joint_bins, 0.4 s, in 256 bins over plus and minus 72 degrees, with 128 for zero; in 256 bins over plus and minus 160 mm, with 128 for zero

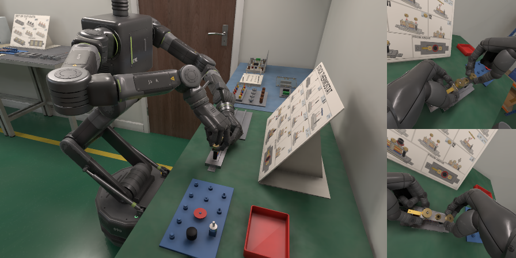R joints 79 65 -81 112 48 -73 69, 509 -326 67, 0 0 -100, 96 -30 0, 12, tips 15 32 124, 24 58 126, 7 60 126, -9 40 62, -21 39 56. L joints 66 -1 -83 60 91 -17 41, 513 -266 34, -32 -82 -47, -93 36 0, 5, tips 15 -32 124, 16 -61 125, 7 -44 65, -10 -42 57, -21 -41 52. Torso joints 254. Base. Camera 627 -962 491, -25 83 -50, 95 30 1

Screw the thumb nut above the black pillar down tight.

129 110 129 118 127 87 178 0 128 123 129 128 130 128 129 131 129 128 128 128 127 128 127 128 128 127 128 127 128 130 0 128 128 128 128 128 128 128 128 128 128 128 128 128 128 128 127 128 128 128
